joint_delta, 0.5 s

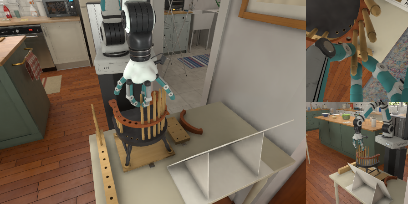R joints -12 15 110 0 55 30, 534 99 341, 0 0 -100, 95 -31 0, 17, tips 0 -17 146, 100 -33 139, 9 13 146, -11 13 147, -99 -32 139. Torso joints 712. Base. Camera 996 66 662, -81 12 -58, 15 99 0

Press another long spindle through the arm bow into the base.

R532415469499614667501t500500500i512496491m500501500r500501499l487495490 B500500500
